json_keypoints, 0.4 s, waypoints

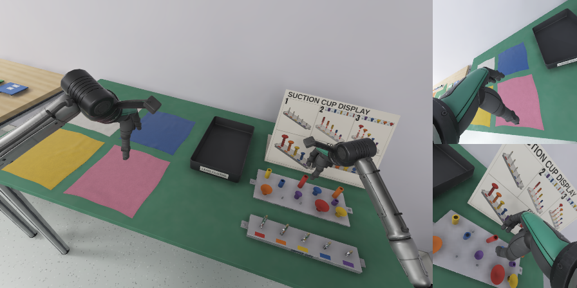R 645 -388 115, 0 1 -100, 95 -32 0, 44, tips 15 18 124, 24 76 126, 6 77 125, -10 40 66, -21 39 60. L 622 188 228, 0 0 -100, -100 -1 0, 96, tips 15 12 123, 21 -106 124, 4 -106 125, -13 -107 122, -28 -104 102. Base. Camera 191 21 619, 74 -11 -67, -4 -99 11
{"right": {"points": [644.5, -389.0, 234.7, 614.6, -378.0, 114.7, 674.9, -398.3, 114.7], "thumb": [15.1, 17.7, 124.3], "index": [23.7, 76.0, 125.6], "middle": [6.0, 76.5, 125.2], "ring": [-9.6, 39.9, 65.9], "little": [-21.3, 39.3, 60.0]}, "left": {"points": [621.9, 188.5, 348.3, 564.1, 187.8, 228.2, 680.1, 188.5, 228.3], "thumb": [15.1, 12.0, 123.1], "index": [21.1, -105.7, 124.2], "middle": [4.0, -106.2, 125.3], "ring": [-12.5, -106.9, 121.6], "little": [-28.1, -104.5, 102.2]}, "base": [0.0, 0.0, 0.000]}

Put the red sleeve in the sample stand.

{"right": {"points": [646.4, -388.4, 231.1, 617.2, -377.7, 110.9, 677.5, -397.9, 111.2], "thumb": [15.1, 18.1, 124.2], "middle": [6.0, 76.6, 125.1], "ring": [-9.7, 40.0, 65.8], "little": [-20.7, 39.3, 59.8]}, "left": {"points": [622.9, 192.7, 348.0, 565.4, 192.0, 227.8, 681.4, 193.0, 228.2]}}
